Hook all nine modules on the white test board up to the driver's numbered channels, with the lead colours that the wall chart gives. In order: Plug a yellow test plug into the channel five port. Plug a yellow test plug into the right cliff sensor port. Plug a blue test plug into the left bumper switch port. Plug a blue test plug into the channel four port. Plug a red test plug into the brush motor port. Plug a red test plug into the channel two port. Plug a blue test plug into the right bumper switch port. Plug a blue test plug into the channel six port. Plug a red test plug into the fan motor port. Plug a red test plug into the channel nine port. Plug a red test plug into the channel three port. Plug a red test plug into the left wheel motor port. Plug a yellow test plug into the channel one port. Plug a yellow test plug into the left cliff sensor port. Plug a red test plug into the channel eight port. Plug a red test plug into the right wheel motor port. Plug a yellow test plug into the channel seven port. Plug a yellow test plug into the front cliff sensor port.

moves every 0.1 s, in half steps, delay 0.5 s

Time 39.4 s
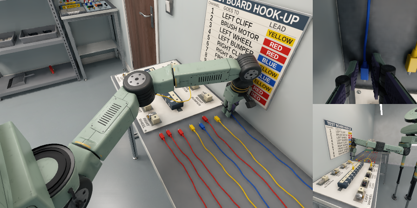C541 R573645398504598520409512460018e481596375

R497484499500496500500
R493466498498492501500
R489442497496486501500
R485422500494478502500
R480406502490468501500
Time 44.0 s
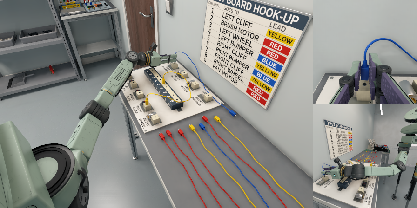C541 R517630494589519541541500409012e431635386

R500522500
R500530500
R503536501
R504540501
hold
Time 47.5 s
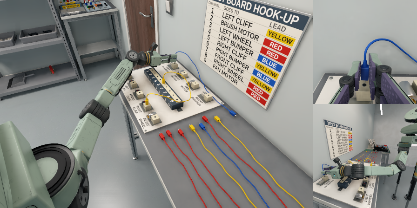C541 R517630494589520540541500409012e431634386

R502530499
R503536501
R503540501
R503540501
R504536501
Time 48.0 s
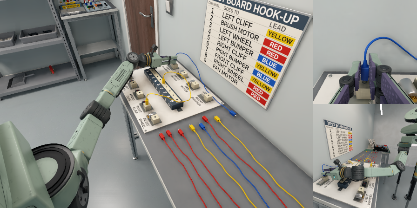C541 R517632494589519541541500409012e432636385

R504520501
R505510503
R505506503
R504502501
hold
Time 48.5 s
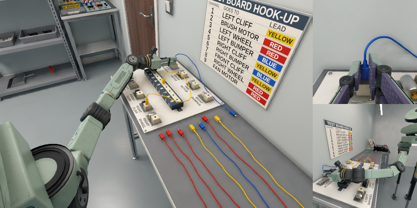C541 R517634494590517541542500409012e432637385

hold
R502498499
R500492500
R500484500
R500478500
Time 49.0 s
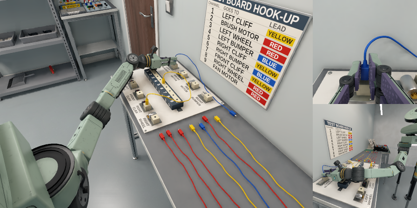C541 R517634494589520540541500409012e432636385

R499474498501500497500
R499474498
hold
hold
hold
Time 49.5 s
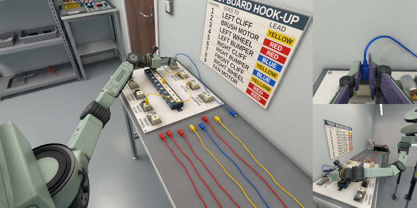C541 R517633494589521540541500409012e431635386

hold
R502506499
R504510501
R504512501
R503510501
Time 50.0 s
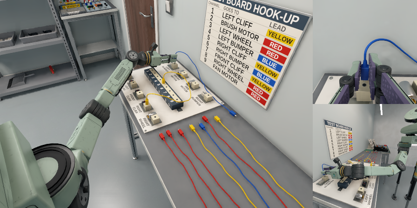C541 R517630494589520540541500409012e431634386

R500512500
R500514500
R500524500
R500532500
R500540500
R503548501
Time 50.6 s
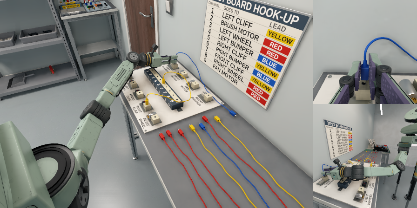C541 R517632494589520540541500409012e432635386

hold
R504532501
R504520501
R504510501
R504506501
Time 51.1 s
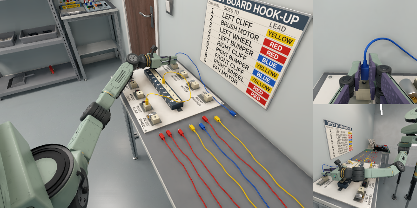C541 R517633494590516541541500409012e432637385

R504502501
hold
hold
R502498499
R500492500
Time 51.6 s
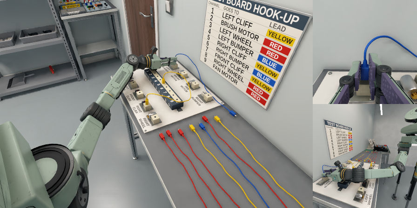C541 R517634494590518541541500409012e432637385

R499484498
R499476498
R499472498
R499474496
R499496498
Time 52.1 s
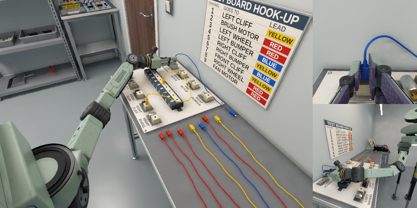C541 R517634494589520540541500409012e432636385

hold
hold
hold
hold
hold
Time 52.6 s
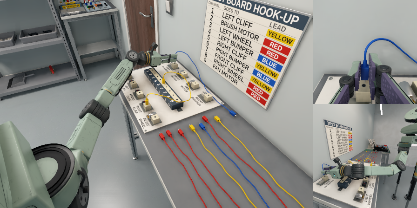C541 R517629494589520540541500409012e431634386

R500502500
R502504499
R502508499
R502510499
R500512500
R500514500
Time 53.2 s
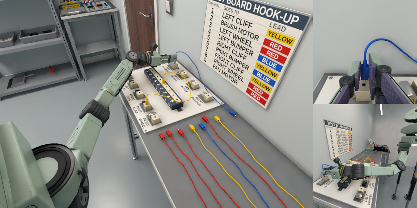C541 R517630494589520540541500409012e431634386

R500518500
R502526499
R502530499
R502532499
R502532499
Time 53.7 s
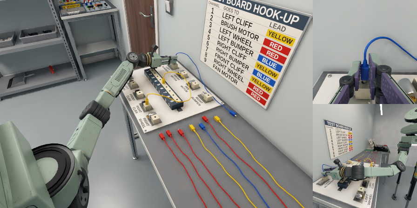C541 R517632494589519541541500409012e431636385

hold
R504514499
R504506499
R504502499
R504498499
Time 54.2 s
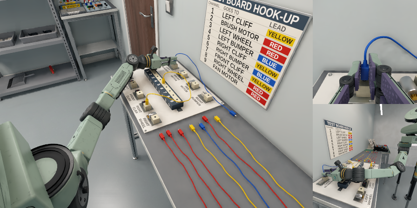C541 R517633494590517541541501409012e432637385

hold
hold
R502498499500502500510
hold
hold
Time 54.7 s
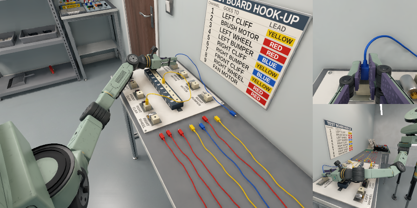C541 R517634494589519541542500409012e431637385

hold
R500502500
hold
R490498495
R471492488
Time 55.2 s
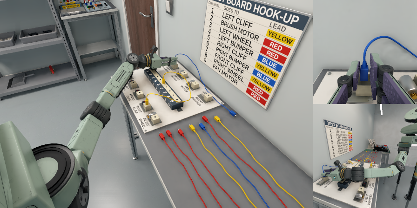C541 R517633494590520540541500409022e432636385

R452478482499500503500
R441458475497500509500
R446430475491502518500
R460406479486504528500
R489402474481502533500
R518412458480492536500
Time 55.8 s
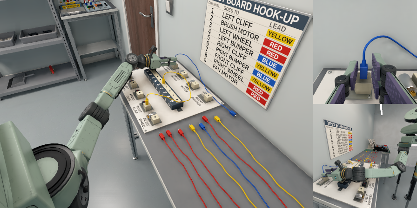C541 R513633492589520540541500409022e426638384

R539432439478482535500
R551452429478474530500e499422498
R555464423478470528500
R562474419476468524500
R565476414476468523500
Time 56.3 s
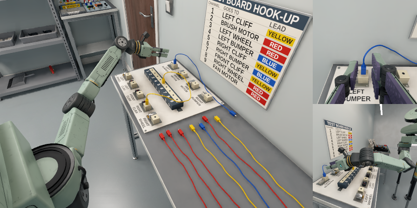C541 R505613486583542536541498409022e418616386

R567482413478466522500
R567486413475464521500
R565488416475464519500
R565490416472464517500
R565492416471464516500
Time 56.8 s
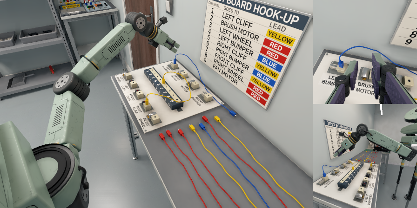C541 R519602466559568543563494422022e422596385

R566494418471462514500
R565494420468460512500
R561496423468460510500
R561498423467460509500
R556502427468460506500
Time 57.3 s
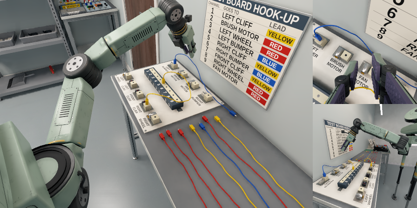C541 R535599445533586540585492447022e443580382

R555504430467458502500
R554508432468458500500
R552516433467458496500
R548528434468458493500
R544546440471460488500
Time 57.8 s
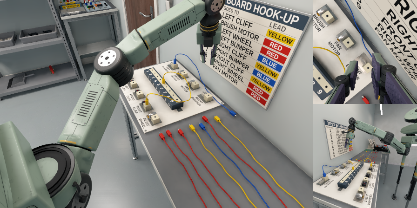C541 R551598424513597522598490483022e472575372

R539566445475464487500
R529582459482470485500
R519586469489476485500
R509578482494484487500
R505564490499492490500
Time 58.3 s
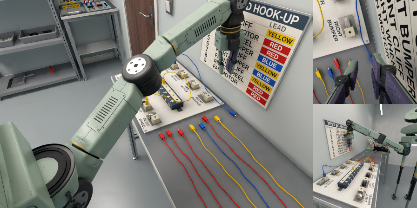C541 R563601409512599500597488519022e486578365

R501550497499496492500
R500530500
R498512501
hold
hold
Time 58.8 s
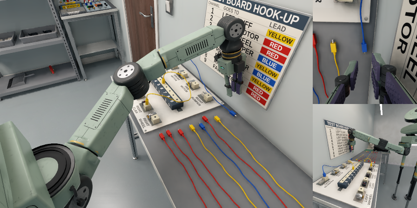C541 R570622398525596491587482545022e473592379

hold
R504518494503496495500
R511538490503492491500e480530515
R514558491502492493500
R516562499501496496500
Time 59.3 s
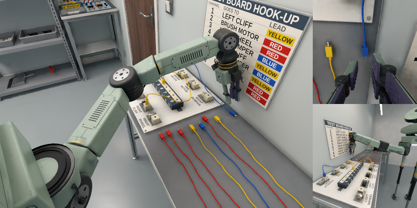C541 R570627398528596491586479546022e470594380

R513558502501498497500
R511546503
R508528504
R505518503
R501508502
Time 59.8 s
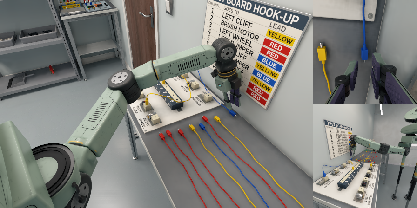C541 R573636397532595494583475550022e467599382

hold
hold
R500500500500500500478
hold
hold
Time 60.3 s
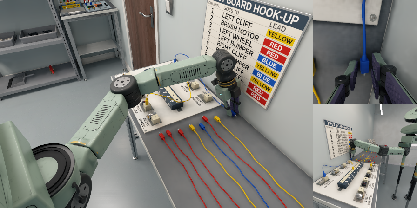C541 R575645398533594494583474550022e468605383

hold
hold
hold
hold
hold
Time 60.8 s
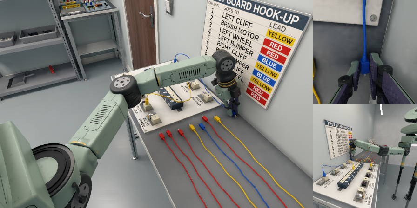C541 R575645398533594494583474550014e468605383

R500498500
R503494501
R502488499
R499482498
R492482494
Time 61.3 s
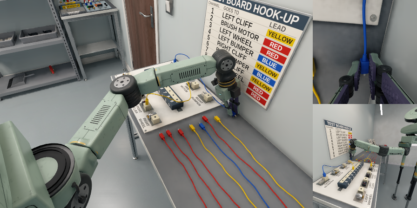C541 R575645397533594494583474550013e468605383

R482488489
R477500487
R479510486
R484518490
R492520494
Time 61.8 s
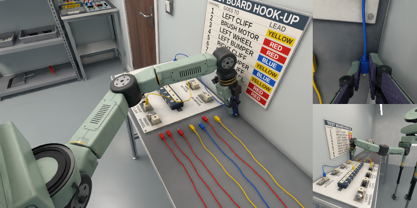C541 R575641397533594495583474550013e468603383

R496516499
hold
R500502500
hold
R500502500500500500500
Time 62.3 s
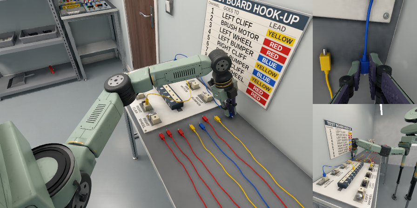C541 R570644394533594495583474550013e462604385

R500502500500500500510
hold
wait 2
R501500502497500503500
R499500504493500511500
R499500509491500518500
